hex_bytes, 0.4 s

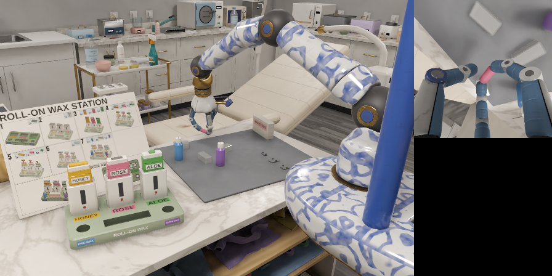R 0 518 1298, 6 97 24, -63 23 -74, 27, tips 0 -18 145, 21 9 146, -21 9 146. Base. Camera 622, 0 39 92, 100 -1 0

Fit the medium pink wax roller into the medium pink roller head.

84DBFC5AF7B9773571EAD800800800800800800800800800800800800
